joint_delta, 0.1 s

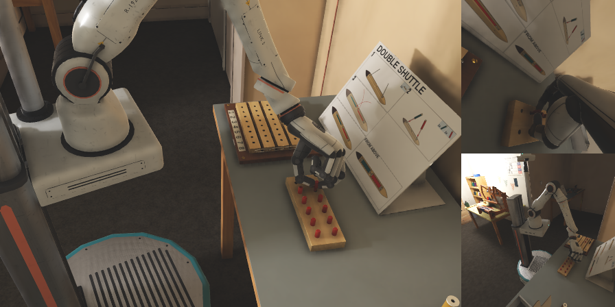R joints 14 36 121 -110 47 99, 529 -277 40, -26 -37 -89, 72 -69 7, 0, tips 24 51 154, 27 78 156, 9 61 95, -14 58 85, -30 58 77. Torso joints 578. Camera -36 -864 834, 35 67 -66, 89 -46 2

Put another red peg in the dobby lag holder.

R501467507533496459500t501510495i502489494m500500496r499501497l500501498
